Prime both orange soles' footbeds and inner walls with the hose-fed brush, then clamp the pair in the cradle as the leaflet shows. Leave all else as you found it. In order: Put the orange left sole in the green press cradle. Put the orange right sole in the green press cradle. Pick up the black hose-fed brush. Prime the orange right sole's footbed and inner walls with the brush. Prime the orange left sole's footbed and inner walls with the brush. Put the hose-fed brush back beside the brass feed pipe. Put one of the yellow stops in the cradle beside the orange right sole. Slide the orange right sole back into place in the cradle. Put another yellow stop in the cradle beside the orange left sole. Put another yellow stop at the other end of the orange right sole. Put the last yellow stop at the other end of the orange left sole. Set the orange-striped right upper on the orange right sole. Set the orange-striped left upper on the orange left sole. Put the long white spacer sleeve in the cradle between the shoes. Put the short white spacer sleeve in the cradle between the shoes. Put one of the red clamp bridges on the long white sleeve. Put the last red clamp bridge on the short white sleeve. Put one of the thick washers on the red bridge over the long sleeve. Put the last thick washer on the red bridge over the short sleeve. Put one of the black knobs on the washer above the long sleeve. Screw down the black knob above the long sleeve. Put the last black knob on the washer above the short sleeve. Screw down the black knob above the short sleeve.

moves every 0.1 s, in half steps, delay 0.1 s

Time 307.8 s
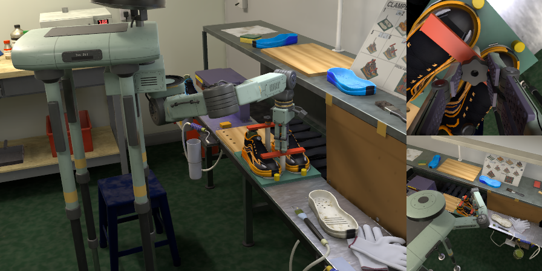C522 R564685664500600500446500416034e506617595

R498500501501540502500
R500500500500540500500e503512497
R500500500500540500500e505526492
R500500500500540500500
R500500500500540500500
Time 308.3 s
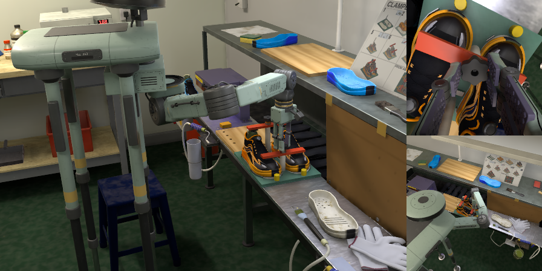C522 R564685664500600500419500441034e507618594

R500500500500532500500
R500500500500522500500
R500500500500516500500
R498500501500516500500
R498500501500518500500
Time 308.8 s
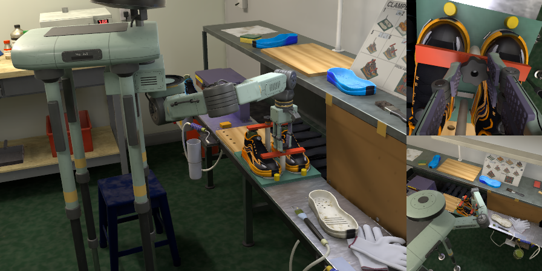C522 R564685664500600499410500457034e506616595

R499500503503518501500
R499500503503516501500
R499500503500516500500
R500500500500496500500
hold
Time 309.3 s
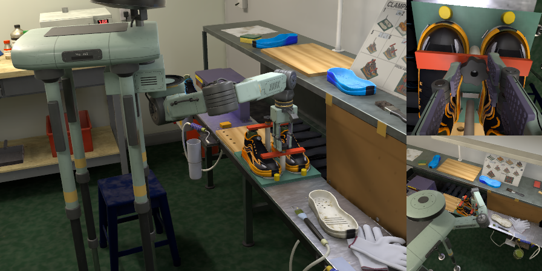C522 R564685664500600500406500466034e506615595

hold
hold
hold
R500500500500496500512
hold
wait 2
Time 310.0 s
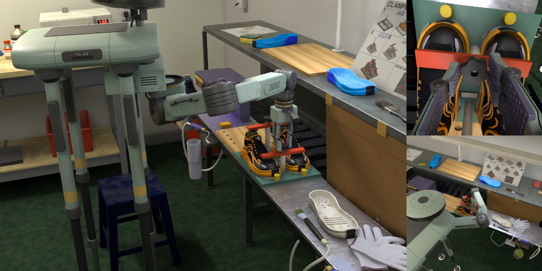C522 R564685664500600500407500463043e506615595

hold
hold
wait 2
R500478500
R499456498500500500507e498498501
R497436493e490492497
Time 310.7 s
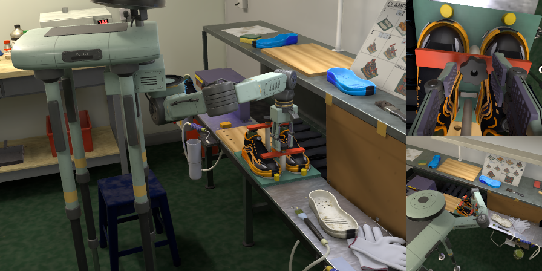C522 R564683664500600500408500462046e506615595

R494426483500500500520e479482495
R491420469e468472495
R488422462500500500520e463474493
R490432463e467478493
R490442467498500501507
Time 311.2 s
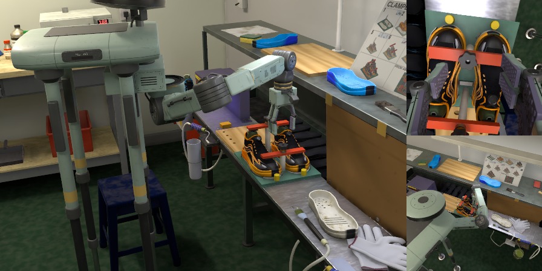C522 R562662657501600500408501462076e497609593

R493458477
R494472485
R497486493
hold
hold
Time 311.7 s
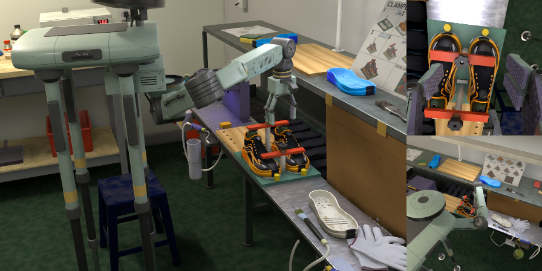C522 R560654653500600499408500462080e494607593

hold
hold
hold
hold
hold
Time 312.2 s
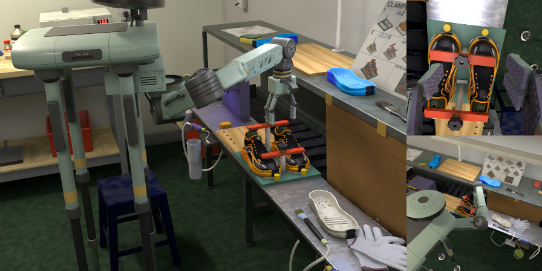C522 R560654653500600499408500462080e494607593

hold
hold
hold
hold
hold
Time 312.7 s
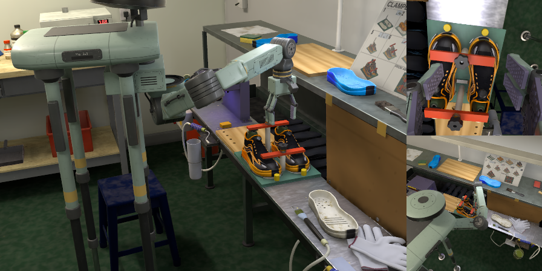C522 R560654653500600499408500462080e494607593

done
